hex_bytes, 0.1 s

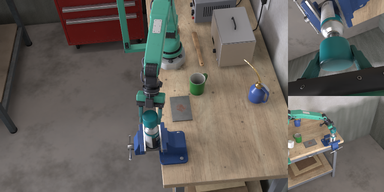R -71 1301 859, -8 87 -48, 99 0 -17, 64. Camera 1564, -6 80 60, 100 7 0

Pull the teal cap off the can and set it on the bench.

8408E47D37CC7FF7A48B4
